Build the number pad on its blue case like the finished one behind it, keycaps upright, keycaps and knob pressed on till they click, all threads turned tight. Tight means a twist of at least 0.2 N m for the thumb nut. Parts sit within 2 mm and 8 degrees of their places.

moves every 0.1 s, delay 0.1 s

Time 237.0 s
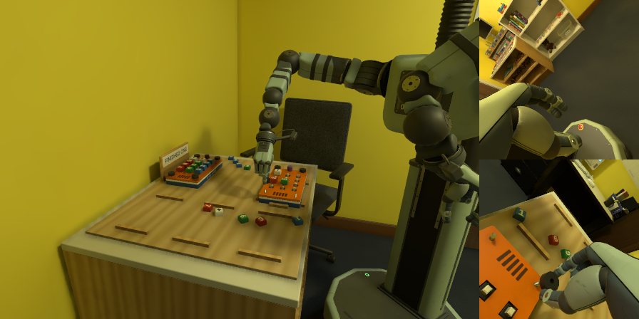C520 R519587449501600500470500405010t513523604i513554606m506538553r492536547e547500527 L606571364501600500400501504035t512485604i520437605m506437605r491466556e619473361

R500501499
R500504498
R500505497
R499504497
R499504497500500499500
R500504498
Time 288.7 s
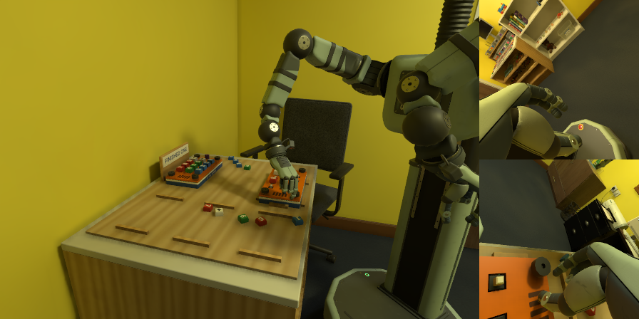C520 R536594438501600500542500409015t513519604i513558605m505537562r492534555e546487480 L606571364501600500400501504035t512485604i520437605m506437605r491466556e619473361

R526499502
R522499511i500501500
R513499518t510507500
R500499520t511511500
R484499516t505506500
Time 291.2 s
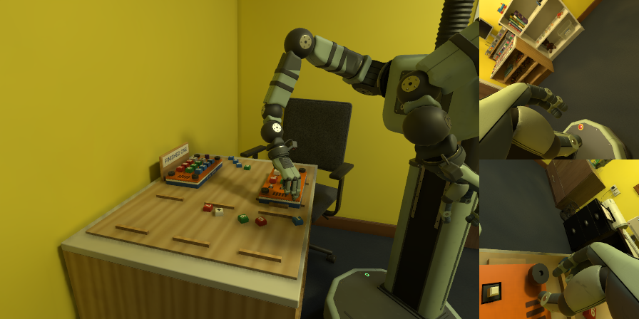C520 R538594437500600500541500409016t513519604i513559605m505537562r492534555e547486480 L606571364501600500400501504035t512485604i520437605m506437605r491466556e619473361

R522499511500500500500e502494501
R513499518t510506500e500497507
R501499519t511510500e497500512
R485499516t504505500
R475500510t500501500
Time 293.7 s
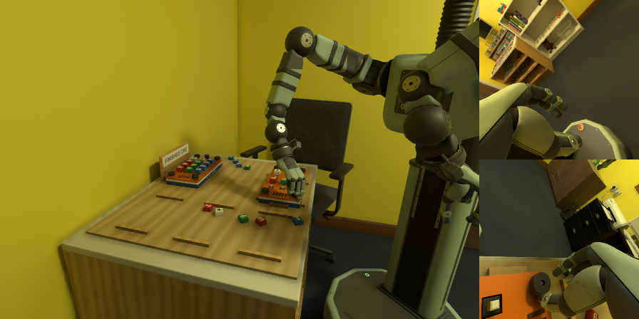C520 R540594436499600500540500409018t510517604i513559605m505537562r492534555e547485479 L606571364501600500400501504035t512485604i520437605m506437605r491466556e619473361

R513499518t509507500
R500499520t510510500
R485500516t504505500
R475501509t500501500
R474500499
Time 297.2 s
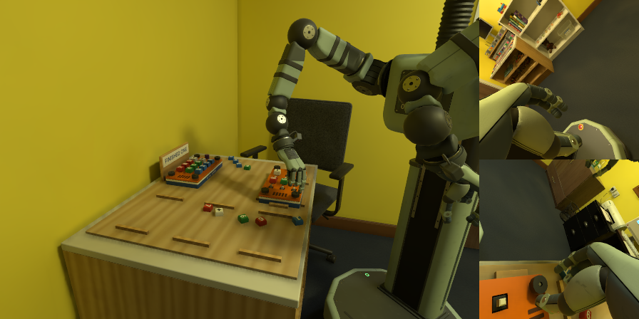C520 R540588440500600500541500409028t512512606i513569607m505536574r492534555e549480482 L606571364501600500400501504035t512485604i520437605m506437605r491466556e619473361

Ri505516497m501545522
Ri505509498m502533506
Rt500496499
hold
R501499500500498500500t500501500i500495501m500498500
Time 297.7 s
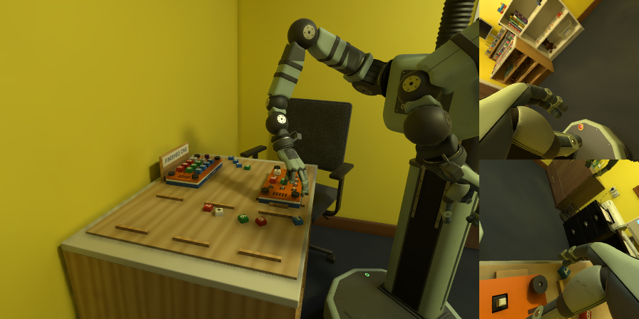C520 R540588440500600500541500409080t513490603i520589604m505588605r492534555e549480482 L606571364501600500400501504035t512485604i520437605m506437605r491466556e619473361

R501500501500490500500t500505501i500491501m500493500
R501500501500482500500t500508501i500489501m500490500
R501500500500475500500t500510501i500490500m500489500
R501500500500470500500t500511500i500490500m500489500
R501500501500467500500t500511500i500489500m500489500
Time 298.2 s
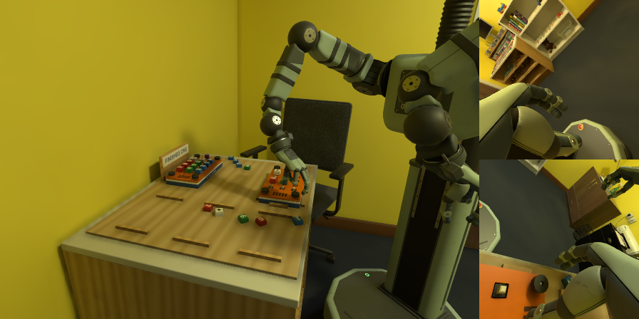C520 R540588441500600500566500425064t513499605i520575605m505577605r492534555e549482478 L606571364501600500400501504035t512485604i520437605m506437605r491466556e619473361

R501500501500465500500t500511500i500489500m500489500
R502500501499466500500t500511500i500493500m500489500
R502501500499469500500t500510500i500495500m500495500
R502501501500472500500t500503500i500496500m500496500
R502501501500477500500t500503500
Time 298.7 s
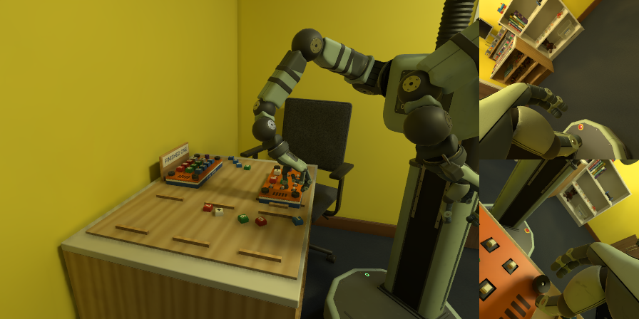C520 R540589441500600500597500477034t513515605i520563606m505563605r492534555e550488468 L606571364501600500400501504035t512485604i520437605m506437605r491466556e619473361

R501503501500487500500m500497500
R501507501t500508499i500496499m500496499r500500499
R501508501t500501500i500500499m500499500r500500501
R501508501i500501500m500501500
R501507501t500498500r500500501
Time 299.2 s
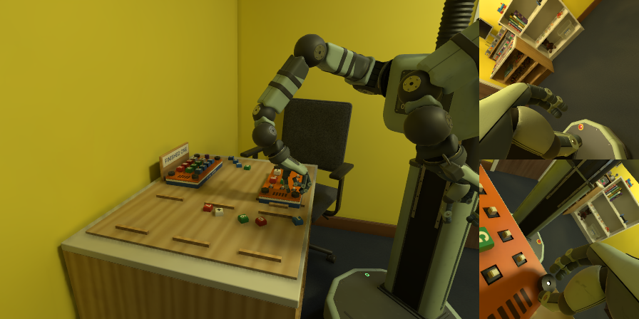C520 R540592441500600500600500494027t513519604i520559605m505559605r492534555e551492463 L606571364501600500400501504035t512485604i520437605m506437605r491466556e619473361

R501505500
R501503500
hold
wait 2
Rt500504500i500497500m500496500
Rt500505500i500495500m500495500
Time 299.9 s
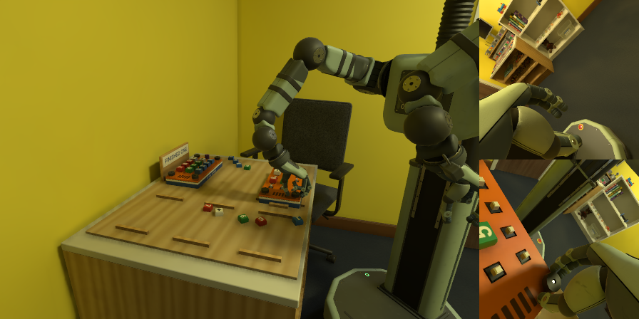C520 R540594441500600500600500494030t513518604i520561605m505560605r492534556e551494462 L606571364501600500400501504035t512485604i520437605m506437605r491466556e619473361

Rt500505500i500495500m500495500
Rt500504500i500495500m500500499
Rt500504500i500501500m500501500
Rt500499500i500499500m500498500
Rt501511497i499492498m500492498r500500498
Rt502523490i498485495m499486494
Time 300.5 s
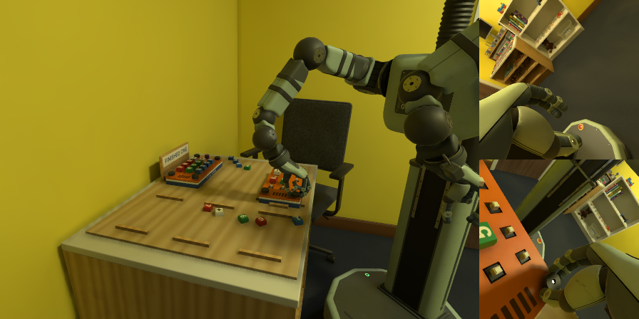C520 R540594441500600500600500494021t513524604i520557606m505558606r492534556e551494462 L606571364501600500400501504035t512485604i520437605m506437605r491466556e619473361

Rt503529487i497483494m499484493r500500497
Rt503526489i497486495m500486494
R501499501500506500500t503520492i498488496m500489495r500500498
R501499501500516500500m500489496r500500498
R500499501500523500500r500500498
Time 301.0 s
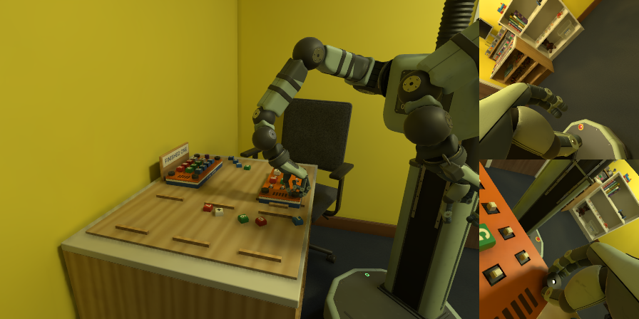C520 R540594441500600501599500487016t512526604i521555605m505555605r492534552e550494463 L606571363501600500400501504035t512485604i520437605m506437605r491466556e619473361

R500499501500526500500r500500498
R500499500500526500500
R500499500500526501500t503523490i497487495m500487494r500500498e495492521
R500498500500526501500t503526488i497485494m500485493r500501498
R500498500500525500500t504529486i497483494m500484493
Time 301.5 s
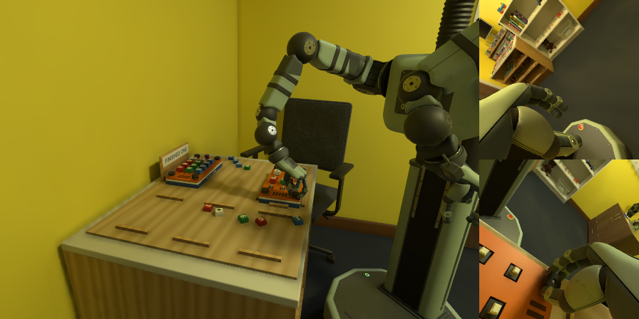C520 R540594441500600500582500442016t513526604i521555605m505555605r492534549e547490473 L606571364501600500400501504035t512485604i520437605m506437605r491466556e619473361

R500498500500525500500r500501499
R500498500500526501500r500501499
R500498500501526501500
R500498500500525500500
R500498500500525500500
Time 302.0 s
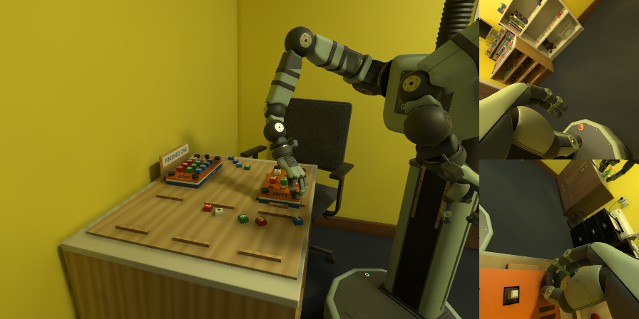C520 R541594441500600501546501411016t513527604i522555605m505555605r492535548e547485481 L606571364501600500400501504035t512485604i520437605m506437605r491466556e619473361

R499498500500526501500
R499498500500526501500
R499498500500526501500
R499498500500525501500
R499498500501525501500
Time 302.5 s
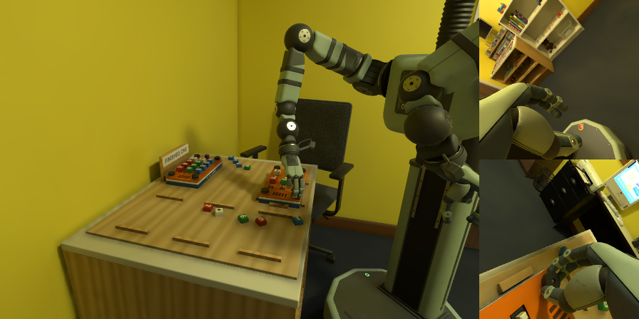C520 R541594441500600500499500400016t513526604i522555605m505555605r492535548e547483486 L606571364501600500400501504035t512485604i520437605m506437605r491466556e619473361

R499498500501526500500
R498498500500526501500
R498498500500526501500
R498498500500526501500
R498498500500526501500
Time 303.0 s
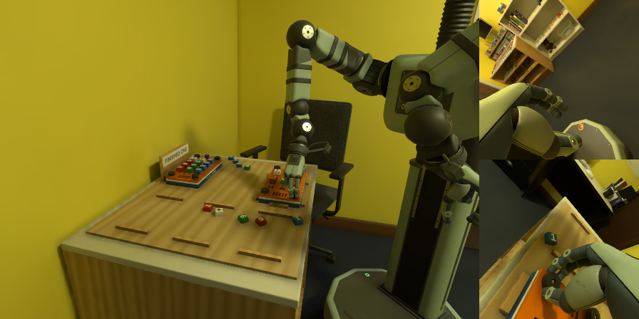C520 R541594441501600500453501412015t511526604i522554605m506555605r492535548e548481484 L606571364501600500400501504035t512485604i520437605m506437605r491466556e619473361

R498498501501526501500
R498498501501526501500t508527487i495485494m499487494r499501499
R499499501500526501500t510526489
R499499501500522501500t511525489i496487495m499488495
R498498501501516500500t512526488
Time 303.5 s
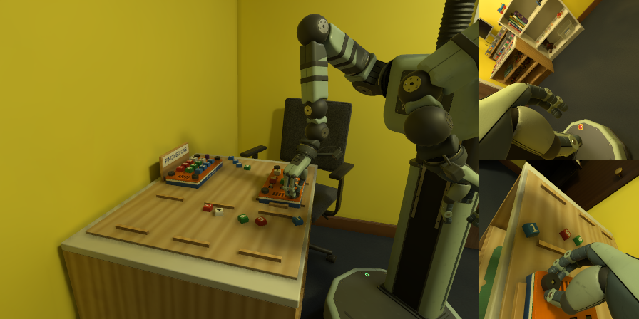C520 R541594441500600500418500443015t508526603i520553605m506554605r491536547e553479470 L606571363501600500400501504035t512485604i520437605m506437605r491466556e619473361

R498498501501511500500
R499498501500509501500t513527488
R499499501500509501500t513528487
R499499501501510500500
R499499501501510500500
